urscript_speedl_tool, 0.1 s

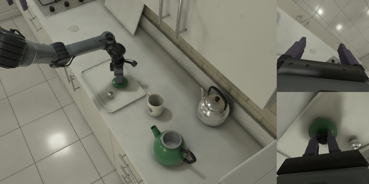R -111 1168 1024, 0 100 0, 4 0 -100, 28. L -651 854 1276, 0 100 0, -88 0 47, 94. Base. Camera 1215, 0 78 62, 100 0 0

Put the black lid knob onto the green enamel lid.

speedl(in_tool([0.007, 0.002, -0.010, 0.00, 0.03, -1.09]), a=5) # right
rq_move(149) # right
speedl(in_tool([0.000, 0.000, 0.000, 0.00, 0.00, 0.00]), a=5) # left
rq_move(0) # left
set_base([0.000, 0.000, 0.00])
